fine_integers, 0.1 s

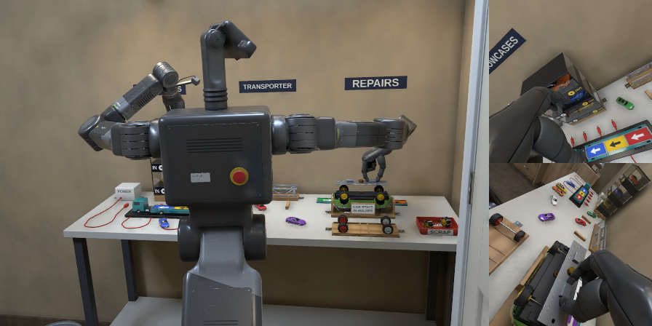R 461 -522 133, 2 1 -100, 15 99 1, 10, tips 15 29 124, 15 65 125, 7 44 63, -10 42 56, -22 42 51. L 476 194 365, 0 0 -100, -100 0 0, 96, tips 15 12 123, 21 -106 124, 4 -106 125, -13 -107 122, -28 -104 102. Base. Camera -1241 -144 669, 96 6 -26, 5 -100 -5
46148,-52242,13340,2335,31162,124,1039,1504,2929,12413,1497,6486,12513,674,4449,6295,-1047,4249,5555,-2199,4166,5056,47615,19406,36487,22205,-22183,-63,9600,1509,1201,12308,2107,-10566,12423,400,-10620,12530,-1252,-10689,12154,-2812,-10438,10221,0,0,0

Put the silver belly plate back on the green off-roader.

46184,-52453,13217,2334,31146,21,0,1631,4428,12007,1729,4997,12047,674,4452,6289,-1070,4277,5525,-2143,4124,5108,47540,19402,36520,22208,-22186,-53,9600,1509,1200,12309,2107,-10566,12423,400,-10620,12530,-1251,-10690,12154,-2812,-10438,10221,-20,7,1
